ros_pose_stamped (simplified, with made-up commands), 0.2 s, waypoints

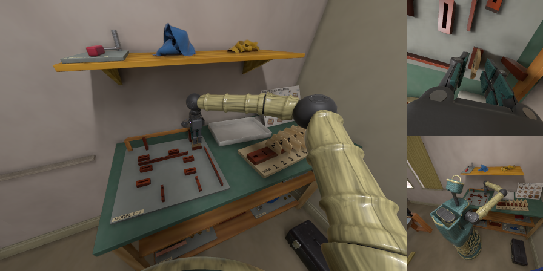R 794 60 991, 0 0 -100, 94 33 0, 36. Base. Head 1 36. Camera 138 1 1484, 81 2 -58, 2 -100 0
pose: {position: {x: 0.7938, y: 0.0603, z: 0.9908}, orientation: {x: 0.578, y: 0.816, z: 0.000, w: 0.001}}
gripper: {position: 0.0362}
base: {forward: 0.0000, left: 0.0000, turn_left: 0.000}
head: {pan: 0.021, tilt: 0.621}

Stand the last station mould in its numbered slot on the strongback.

pose: {position: {x: 0.7940, y: 0.0601, z: 0.9906}, orientation: {x: 0.581, y: 0.814, z: 0.000, w: 0.001}}
gripper: {position: 0.0002}
head: {pan: 0.020, tilt: 0.621}
